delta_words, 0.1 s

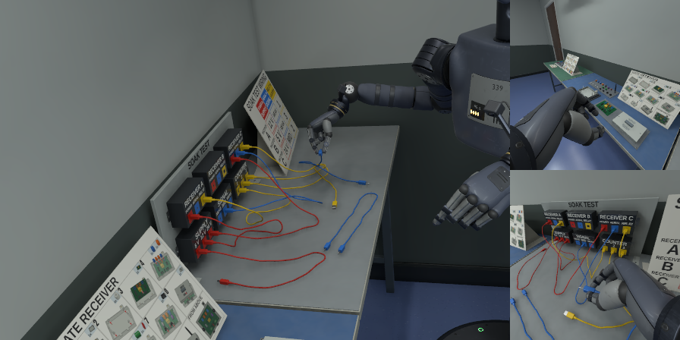R 95 791 1752, -9 74 -66, -99 0 14, 0, tips 17 36 125, 16 57 126, 6 45 63, -10 43 56, -22 42 51. L 251 569 903, -61 75 27, 59 21 78, 11, tips 15 -28 124, 15 -65 126, 6 -43 74, -10 -40 66, -22 -39 59. Base. Camera 953, -6 43 90, 99 15 0

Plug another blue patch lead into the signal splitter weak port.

R left 24 up 4 near 15 cw 10 close 1t503523491i505477490r500500500l500500500 L right 0 open 1t500500500i500500500m500500500r500500500l500500500 B500500500
